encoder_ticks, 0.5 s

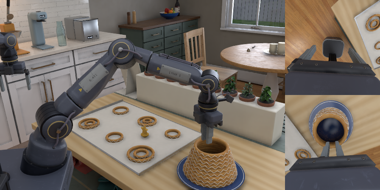R joints 66 34 -49 63 32 74 -39, 39 -745 169, 0 -1 -100, -94 -34 0, 19. L joints -34 29 -6 88 -15 74 34, 443 49 275, 0 0 -100, 0 -100 0, 110. Torso joints 504. Base. Camera -877 -462 728, 93 -5 -37, -8 -100 -4
2796,2432,1486,2768,2410,2885,1601,19,1661,2372,1979,3050,1874,2890,2435,110,504,0,0,2048

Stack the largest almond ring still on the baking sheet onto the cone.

2502,2308,1411,3056,2300,2717,1723,19,1660,2372,1979,3048,1875,2892,2436,110,503,0,0,2048
